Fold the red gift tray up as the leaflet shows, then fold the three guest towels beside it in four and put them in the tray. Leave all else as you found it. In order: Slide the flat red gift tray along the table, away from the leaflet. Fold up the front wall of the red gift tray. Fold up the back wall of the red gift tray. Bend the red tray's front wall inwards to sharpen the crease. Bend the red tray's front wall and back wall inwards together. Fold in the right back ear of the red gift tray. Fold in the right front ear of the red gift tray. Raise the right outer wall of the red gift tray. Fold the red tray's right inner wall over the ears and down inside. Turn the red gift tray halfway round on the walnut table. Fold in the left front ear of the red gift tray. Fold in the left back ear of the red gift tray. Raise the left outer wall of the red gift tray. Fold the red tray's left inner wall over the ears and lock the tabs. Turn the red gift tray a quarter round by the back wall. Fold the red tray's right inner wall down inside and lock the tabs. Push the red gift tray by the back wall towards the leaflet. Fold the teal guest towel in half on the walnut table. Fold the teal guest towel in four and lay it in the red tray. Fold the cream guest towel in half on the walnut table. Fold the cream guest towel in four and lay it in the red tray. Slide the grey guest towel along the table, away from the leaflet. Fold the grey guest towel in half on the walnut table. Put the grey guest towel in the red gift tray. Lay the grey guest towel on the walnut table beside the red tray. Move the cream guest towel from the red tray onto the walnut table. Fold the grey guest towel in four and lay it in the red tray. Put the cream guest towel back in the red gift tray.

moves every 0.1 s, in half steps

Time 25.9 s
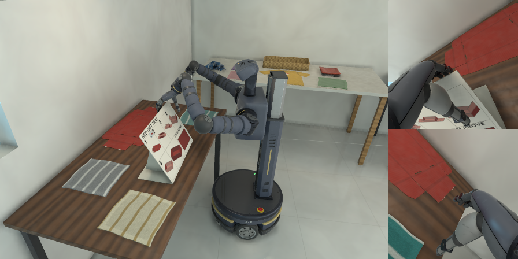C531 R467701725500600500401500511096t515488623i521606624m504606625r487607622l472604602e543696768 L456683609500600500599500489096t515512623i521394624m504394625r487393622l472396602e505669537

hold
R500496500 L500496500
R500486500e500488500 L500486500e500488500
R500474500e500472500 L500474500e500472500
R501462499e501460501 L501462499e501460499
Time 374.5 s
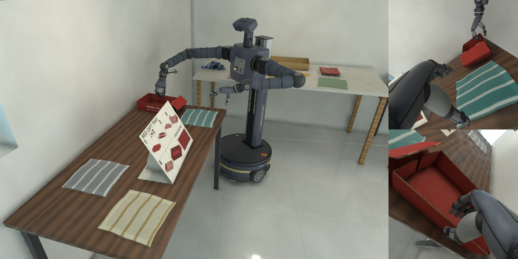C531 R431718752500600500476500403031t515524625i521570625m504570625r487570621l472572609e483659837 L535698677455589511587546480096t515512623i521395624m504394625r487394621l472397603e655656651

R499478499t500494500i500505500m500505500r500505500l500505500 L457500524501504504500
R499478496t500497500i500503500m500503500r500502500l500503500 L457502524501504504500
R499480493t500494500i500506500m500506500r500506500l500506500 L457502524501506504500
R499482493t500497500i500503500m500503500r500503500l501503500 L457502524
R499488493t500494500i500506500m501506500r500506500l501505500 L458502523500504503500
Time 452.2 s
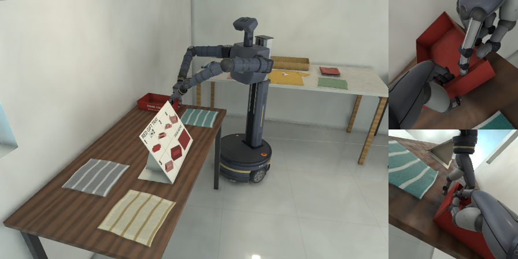C531 R464724745491593465476464410000t533578594i528612620m505540564r490538558l478537555e489660856 L459728718500600500592500461022t515471624i521435625m504434625r487433622l473431609e548642691

R501528507 Lt500504501
R501526507
R501524507i498473506
R501522507i498473506
Ri498473505
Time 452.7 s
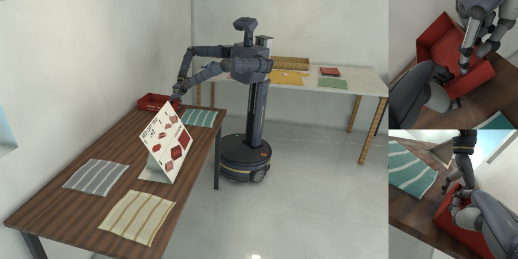C531 R464724745491593466476464410000t533578594i528610621m505540564r490538558l478537555e489659856 L459728718500600500592500461029t514475625i521431625m504432625r487430621l473429609e548642691

R503522506
R503520506
hold
R503520509
R503518509i499477504
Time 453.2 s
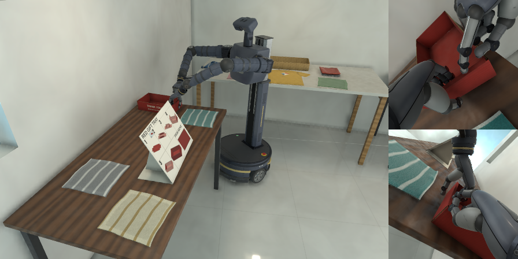C531 R463723745491594466476465409000t533578594i528607622m505540564r490538558l478537555e489659856 L459728718500600500592500461029t514475625i521431625m504432625r487430621l473429609e548642691

R503516509
R503516506e496488493
R503516506i499481504e496488493
R503514506i499483504e497494494
R503514506
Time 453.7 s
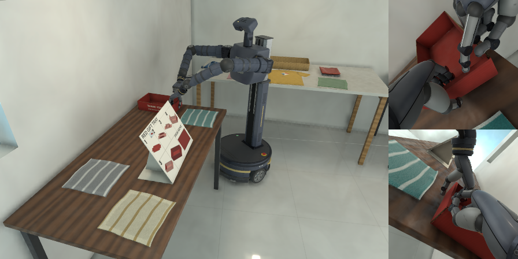C531 R464722745491594467475466409000t533578594i528604623m505540564r490538558l478537555e489657856 L459728718500600500592500461029t514475625i521431625m504432625r487430621l473429609e548642690

R503514506
R501512504i499486503
Ri500487503
R501510504i500489502
R501508504i499490502
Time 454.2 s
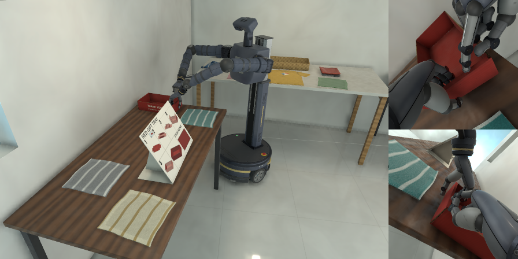C531 R464722745492594468475467409000t533578594i529603624m505540564r490538558l478537555e488657856 L459728718500600500592500461029t514475625i521431625m504432625r487430621l473429609e548642691

hold
R501506501i499492502
Ri499493501
R500504503i499494501
R500502503i499496501
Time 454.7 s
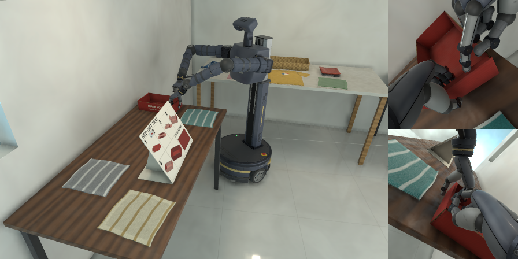C531 R464722745492595469476468409000t533578594i529602624m505540564r490538558l478537555e488656856 L459728718500600500592500461029t514475625i521431625m504432625r487430621l473429609e548642691

R501496501i499494501
R501478501i499496501
R500464500i500499500
R500470500i501508498
Ri501510497
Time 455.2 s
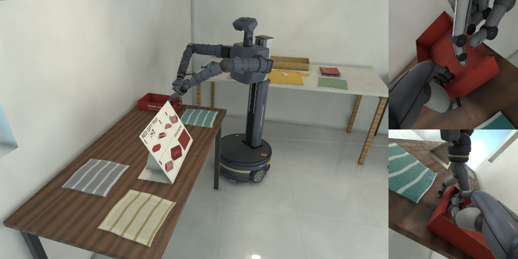C531 R464716746492595470476469408000t533578594i528601624m505540564r490538558l478537555e489653856 L459728718500600500592500461029t514475625i521431625m504432625r487430621l473429609e548642691

Ri501509498
hold
Ri500502499
hold
hold
L501498501
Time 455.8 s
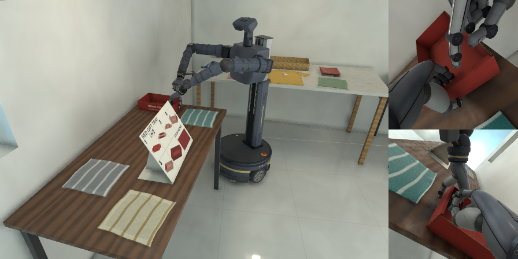C531 R464716746492595470476469408000t533578594i529610621m505540564r490538558l478537555e489653856 L459728718500600500592500461029t514475625i521431625m504432625r487430621l473429609e548642691

hold
hold
hold
R493502531499502501500 L504494502t501503500i500497501m500497500r500498500l500497500
R486504565496506501500 L507486502t501504500m500496500r500497500l500496500
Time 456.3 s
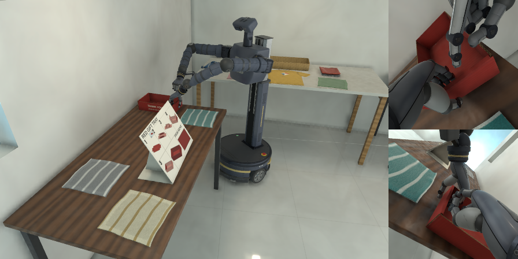C531 R463716748492595470475469408000t533578594i529610621m505540564r490538558l478537555e490653858 L459728718500600500592500461030t515476625i521430625m504431625r487430621l473428609e548641690

R480506579493508501500 L506476503t500505500i500495500m500495500r500495500l500495500
R479508571494508503500 L503468503t500503500i500498500m500497500r500497500l500497500
R477512560496508501500 L503460500t500504500i500496500m500496500r500496500l500496500
R474516549496506501500 L501452499i500497500
R469518540496504501500 L500442497t500505500i500495500m500495500r500495500l500495500
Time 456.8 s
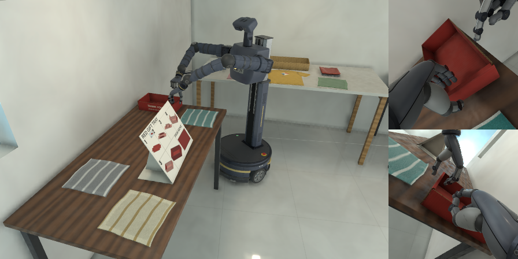C531 R457719765488593466469464412000t533578594i529610621m505540564r490538558l478537555e497654872 L460718719500600500592500461042t515482625i521425626m504424625r487424621l473422609e550634690

R466520534 L500436500t500503500i500497500m500498500r500497500l500498500
R462528530500502500500 L503438500t500505500i500496500m500496500r500495500l500496500
R459536524 L507444496t500503500r500497500
R458542520 L520448487t500504500i500496500m500496500r500496500l500496500
R458542517 L535452479l500497500
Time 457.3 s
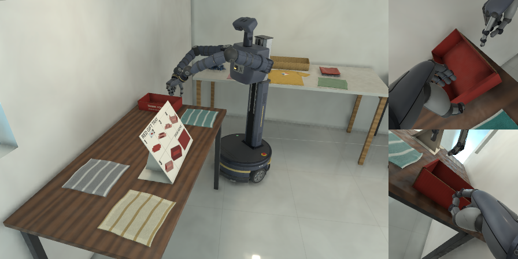C531 R446727773488593465468463413000t533578594i529610621m505540564r490538558l478537555e499664873 L462703717500600500592500461053t515487625i521419626m504419625r487418621l472417609e555624689

R464536514 L551454469t500503500i500497500m500497500r500497500l500497500
R471530507 L565456461t500504500i500497500m500496500r500497500l500497500
R479524498 L575458455i500497500e571454447
R483520488 L578464455
R488512481 L551478469
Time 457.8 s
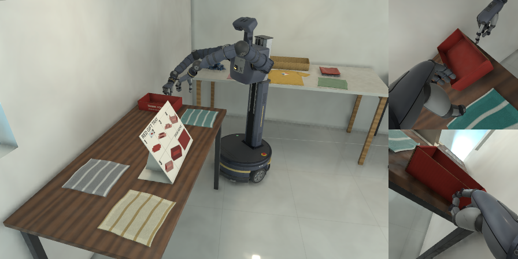C531 R439735774487593465468463413000t533578594i529610621m505540564r490538558l478537555e498671869 L479691707499600500592500461062t515492625i521415626m504415625r487414621l472412609e571611677

R488506478 L517494489
R487502480
R487502480 L497502503
R490500477e487496480
R491498476
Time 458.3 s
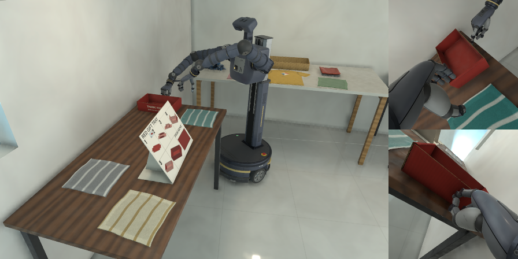C531 R436736768487593465468463413000t533578594i529610621m505540564r490538558l478537555e494672863 L481691706500600500592500461063t515492625i521415626m504414625r487414621l472412609e573610676

R491498476
R491500476
R490500474
R491500473
R493500471
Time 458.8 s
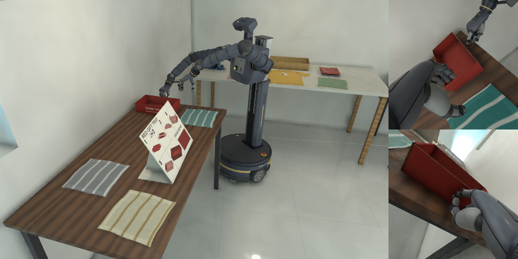C531 R433736761487593465468463413000t533578594i529609621m505540564r490538558l478537555e491673857 L481691706500600500592500461063t515492625i521415626m504414625r487414621l472412609e573610676

R495498474
R503492492
R509488513
R515480525
R520472525
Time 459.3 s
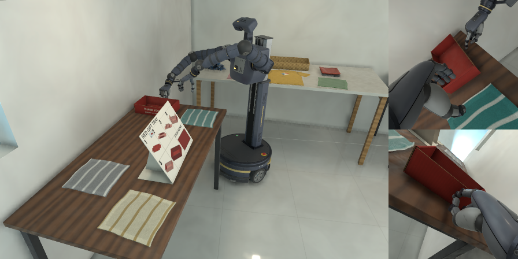C531 R434733760487593465468463413000t533578594i529610621m505540564r490538558l478537555e491671858 L481691706500600500592500461063t515492625i521415626m504414625r487414621l472412609e573610676

R527464524
R533458524
R539448524e518448543
R544438527e520444542
R551428526e527444546
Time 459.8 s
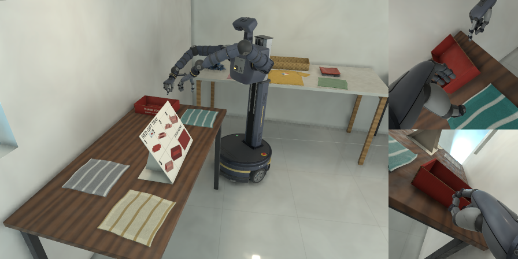C531 R443721767487593465468462413000t533578594i529610621m505540564r490538558l478537555e496659869 L481691706500600500592500461063t515492625i521415626m504414625r487414621l472412609e573610676

R553428525e532454546 Le500496503
R533454515e522474526
R513484505
hold
hold
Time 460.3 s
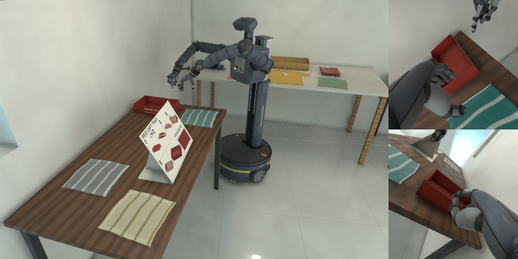C531 R451711771487593465468463413000t533578594i529610621m505540564r490538558l478537555e500653875 L481691706500600500592500461063t515492625i521415626m504414625r487414621l472412609e573610677

hold
hold
hold
R500498500
hold
hold
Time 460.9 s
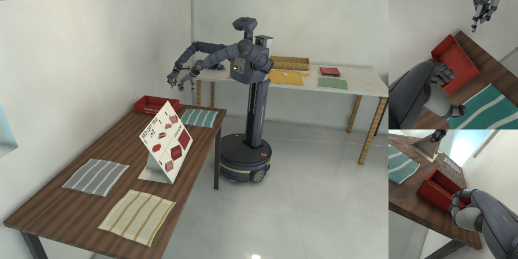C531 R451711771487593465468463413000t533578594i529610621m505540564r490538558l478537555e500653875 L482691706500600500592500461063t515492625i521415626m504414625r487414621l472412609e573610676

hold
L500498503501500501500
L498498510506502503500
L493494525511506509500
L488488543519508515500e502518485
L485480557526508522500e504522480
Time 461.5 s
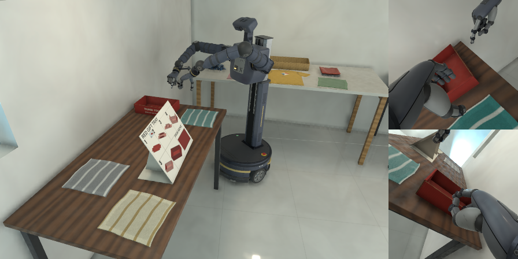C531 R451711771487593465468463413000t533578594i529610621m505540564r490538558l478537555e500653875 L479689713492599510590512458063t515492625i521415626m504414625r487414621l472412609e573612674

L481468562533506530500e507528472
L477454560537502537500e510536466
L476444550537494540500e511544462
L475436532535484541500
L476432506534474539500e520554457
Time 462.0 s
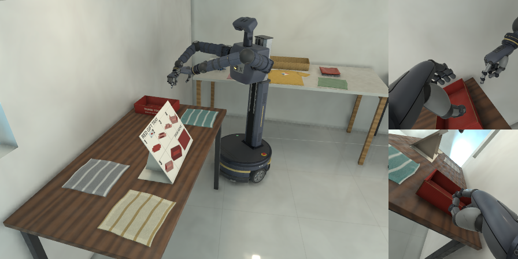C531 R451711771487593465468463413000t533578594i529610621m505540564r490538558l478537555e500653875 L471674727458582538580553473063t515492625i521415626m504414625r487414621l472412609e576621666

L481440479528464534500e521560458
L489456450520454522500e527562459
L503476429514448509500e530562461
L519500417506448495500e537556463
L537524414499452482500e538554467
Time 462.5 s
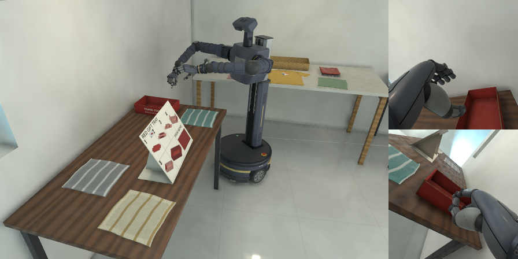C531 R451711771487593465468463413000t533578594i529610621m505540564r490538558l478537555e500653875 L471667710436573523576563515063t515492625i521415626m504414625r487414621l472412609e584636655

L555544419494458470500e539550472
R500500500 L571556429490466460500e539548475
L583560442488476454500e538544479
L589560455488486451500e536538483
L590556468489494453500e536530486
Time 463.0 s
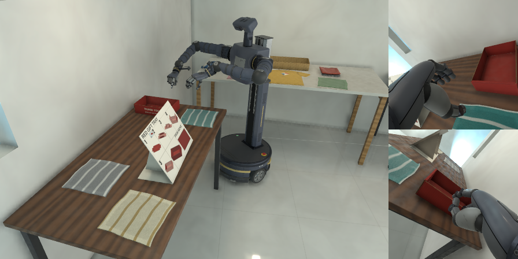C531 R451711771487593465468463413000t533578594i529610621m505540564r490538558l478537555e500653875 L493682693465594503589533531063t515492625i521415626m504414625r487414621l472412609e595649649

Re500500500 L584546479490500457500e529522490
L573534487493504463500e523518492
L557524491494504470500e516514494
L540518493495504480500e510510496
L520506498496502490500
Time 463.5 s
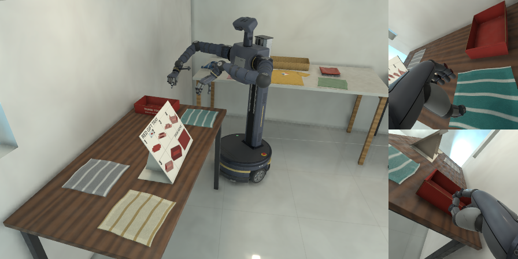C531 R451711771487593465468463413000t533578594i529610621m505540564r490538558l478537555e500653875 L510690690491600498596509527063t515492625i521415626m504414625r487414621l472412609e601654647

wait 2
L500500500
hold
Rt500499501
Rt499489513i498499501m500499509r500499503
Rt495464528i495498503m500506535r500497521l502495508
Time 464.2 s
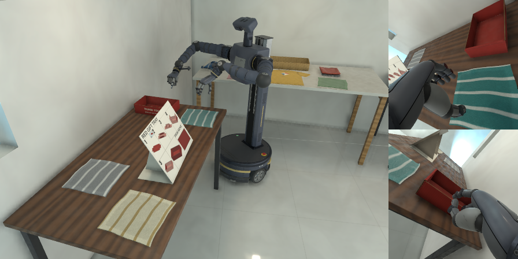C531 R451711771487593465468463413000t533572601i528610622m505539569r490537560l478537555e500653875 L511690690492600497596509527063t515492625i521415626m504414625r487414621l472412609e601654647

Rt489429530i493496503m499531555r498519554l501501534
Rt486430518m498565549r496551559l497531552
Rt486444502m499559526r498564539l491563540
Rt492471495m500536505r499547511l493560515
Rm500513499r501522499l499535497
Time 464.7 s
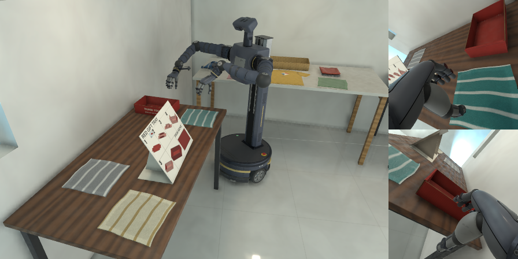C531 R451711771487593465468463413096t516490624i521606624m504603626r487597623l472593607e500653875 L511690690492600497596509527063t515492625i521415626m504414625r487414621l472412609e601654647

Rr500512498l501513495
R503498497t499501501i500498501m500499500r500505499l501506497 L500500500r500502500l500502500
R513490488503504497500m500498500l500504498 Lt501491500i500504500m500503500
R523484478506508497500t500505501i500496501m500496500r500497500l499500500 Lt500496500m500504500r500504500l500504500
R526480473507512496500t500506502i500496501m500497500 Lt500496500i500504500m500505500l500503500
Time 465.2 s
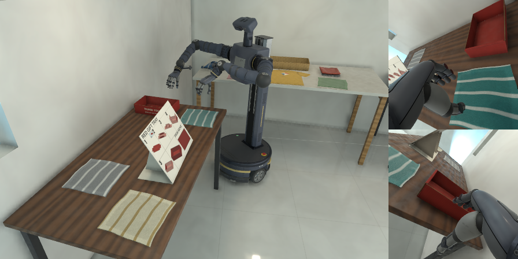C531 R454709768487594468464466413095t515491624i521600626m504603625r488603622l472601604e499649874 L511690690492600497596509527054t515487625i521418626m504417625r487417621l472416609e601654647

R526478473507512496500t500513503i499494501m500495500r500496500l500497502 Lt500493499i500504500r500503500
R525480474507512496500t500503500i500501499r500497500l501500500 Lt501483497i500509499m500505499
R524480475506512495500t500500499m500495500r500496500 Lt500495500i500503500m500502500
R526480475506512495500t500498498r500496500l500499501 Lt500507501i500498500m500499500
R528478474507512496500t500502499i500500498m500495500r500496500l500497502
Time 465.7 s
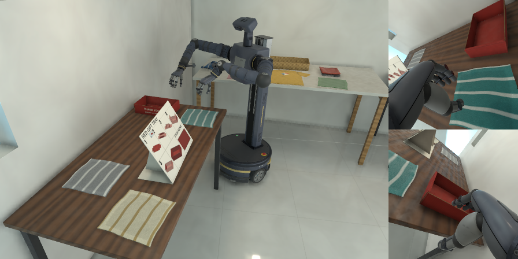C531 R461703761488596475453473416083t516497624i521595627m504596625r488597622l472600605e497646870 L511690690492600497596509527046t515482625i521422625m504420625r487419621l472417609e601654647

R526480473507512496500t500506501i500505499m500498500r500497500l500495502 Lt500507500i500497500
R525480474506512495500t500516501i500498500m500495500r500496500l500495502
R525480474506512495500t499503500i500500499r500496500l500499501
R525480474506510497500t499501499i500492499m500495500r500496500l500495502
R526480473507510496500t500497499i500494498r500496500
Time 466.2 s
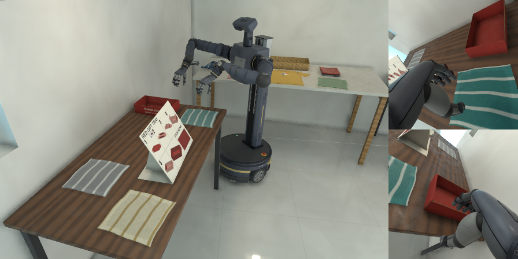C531 R468698754489598482444479420071t515505625i521592626m504590625r488591622l473591608e493643863 L511690690492600497596509527052t515487624i521420625m504419625r487419621l472417609e601654647

R528480474507512496500t500504500i500502500
R528480474507512496500t501518499i500497501m500494500r500496500l500499500
R526480475507510496500t500504500i500496500m500495500r500495500l499498500
R525480474507510496500t499500500i500492499m500495500l499499499
R526480473507510496500t499497500i500493499m500495500r500495500l499501499
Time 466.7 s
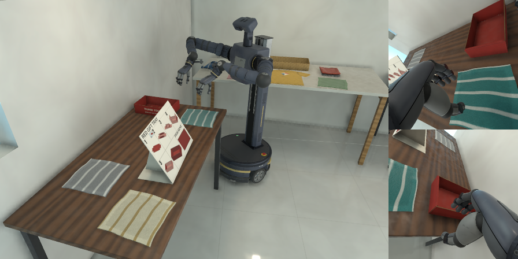C531 R475693748492599490435487425057t515512624i521585625m504584625r488585622l473582611e489638853 L511690690492600497596509527052t515487624i521420625m504419625r487419621l472417609e601654647

R526480473506512495500t500507500i500501500m500499500r500497500l499502498e492468453
R524482475504510496500t501520497i500496500m500496499r500497500l499501498
R515488486504506499500t501503500m500498500
Rt500493500m500499500l500500499
hold
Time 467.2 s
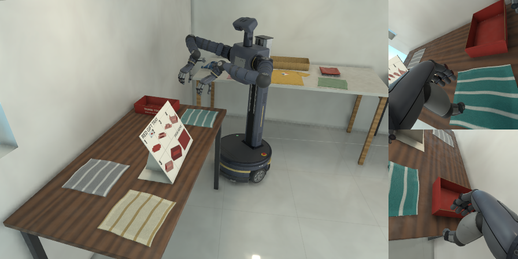C531 R479690744493600494430491429048t515517624i521581625m504580625r488581622l473583609e487633844 L511690690491600497596509527052t515487624i521420625m504419625r487419621l472417609e601654647

hold
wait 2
R500502500
R499502499
hold
hold
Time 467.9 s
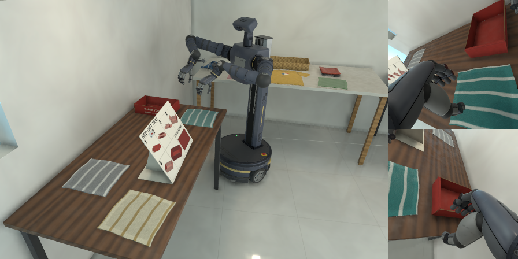C531 R479690744493600494430491429052t515513624i521581625m504580625r488581622l473583609e487633844 L511690690491600497596509527052t515487624i521420625m504419625r487419621l472417609e601654647

hold
B500500502
B500500506
B500500513
B500500520
B500500527
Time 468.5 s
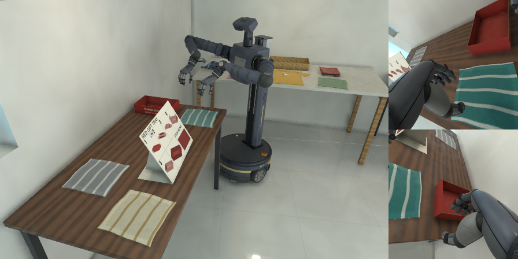C531 R480690740494600494433491427052t515513624i521581625m504580625r488581622l473583609e485633840 L514690687492600497595509530052t515487624i521420625m504419625r487419621l472417609e606654647

R501500499 L501500499 B500500533
L501500499 B500500539
R501500499 B500500544
B500500549
L501500499 B500500555
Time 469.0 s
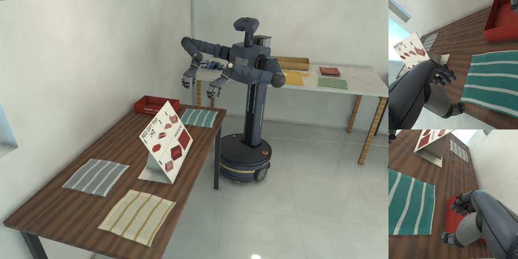C531 R488690721495600493444491417052t515513624i521581625m504580625r488581622l473583609e478633821 L529690674492600496589509544052t515487624i521420625m504419625r487419621l472417609e626654648

B500500560
B500500565
B500500568
R501498499 B500500572
B500500576
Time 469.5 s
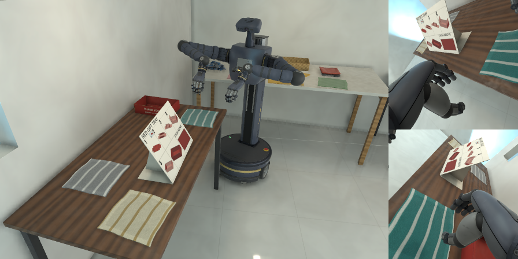C531 R507690693497600492466491406052t515513624i521581625m504580625r488581622l473583609e473633788 L559690658493600494576509564052t515487624i521420625m504419625r487419621l472417609e659654656

L503498500 B500500579
B500500581
R501500501 B500500583
B500500585
B500500586
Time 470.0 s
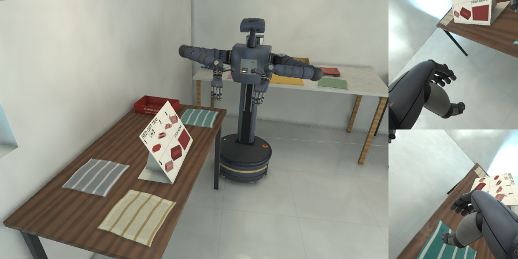C531 R540690667499600491496491400052t515513624i521581625m504580625r488581622l473583609e478633747 L599690649496600492553509584052t515487624i521420625m504419625r487419621l472417609e696654678

B500500586
B500500587
B500500586
B500500585
B500500583
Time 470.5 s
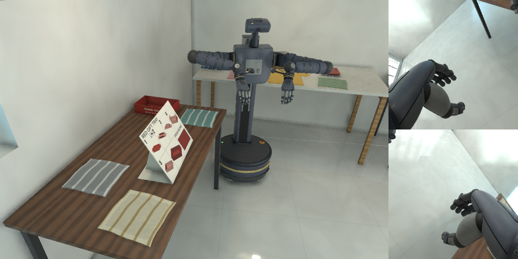C531 R580690652502600491528491404052t515513624i521581625m504580625r488581622l473583609e497633708 L643690653498600491524509597052t515487624i521420625m504419625r487419621l472417609e725654711

B500500582
B500500579
B500500576
L499500501 B500500573
B500500569
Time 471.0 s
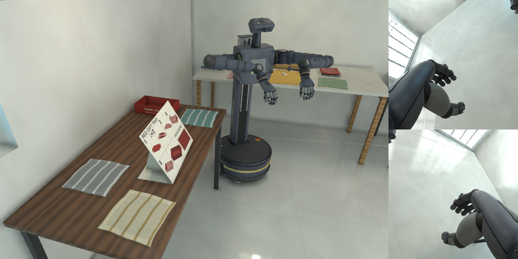C531 R620690649504600492554491416052t515513624i521581625m504580625r488581622l473583609e523633679 L679690668501600491495509599052t515487624i521420625m504419625r487419621l472417609e741654747

B500500564
B500500559
B500500555
L499500499 B500500550
B500500544
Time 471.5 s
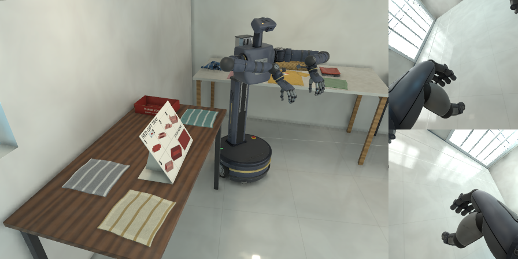C531 R649690655506600493571491430052t515513624i521581625m504580625r488581622l473583609e548633663 L702690687503600491473509596052t515487624i521420625m504419625r487419621l472417609e746654777

R497500500 B500500538
B500500532
B500500526
B500500520
R499500499 L499500499 B500500514
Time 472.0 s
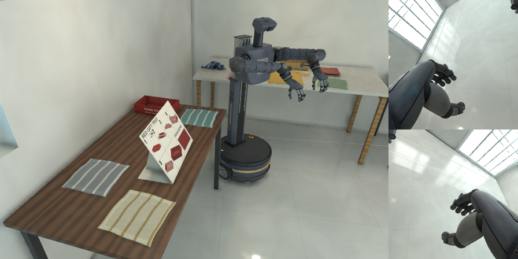C531 R663690660507600494578491439052t515513624i521581625m504580625r488581622l473583609e562633657 L713690698504600492463509592052t515487624i521420625m504419625r487419621l472417609e746654793

L497500497
B502500500
B508500495
L500500500 B516500490
B524500485
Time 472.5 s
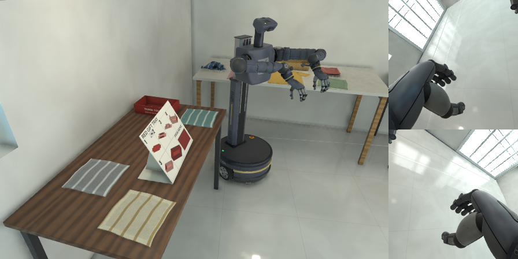C531 R664690658507600494578491439052t515513624i521581625m504580625r488581622l473583609e564633655 L714690695504600492463509592052t515487624i521420625m504419625r487419621l472417609e747654789

B532500481
B539499476
R499500499 L500500497 B546499471
R497500497 L499500496 B552499469
B557498467
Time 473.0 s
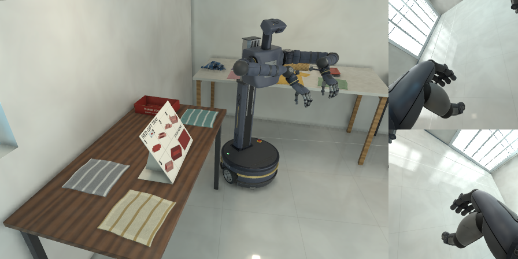C531 R665690635506600493572491432052t515513624i521581625m504580625r488581622l473583609e564633641 L718690668503600491471509595052t515487624i521420625m504419625r487419621l472417609e760654759

B562498463
B566498462
B569498461
B571497458
B572497457
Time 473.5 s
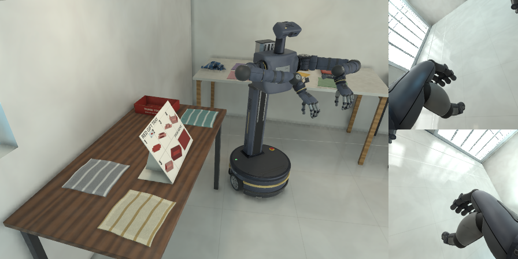C531 R662690599505600493562491422052t515513624i521581625m504580625r488581622l473583609e564633620 L720690623502600491486509599052t515487624i521420625m504419625r487419621l472417609e774654707

B572497458
B571497459
B570497460
R499500501 B567497461
B564497463
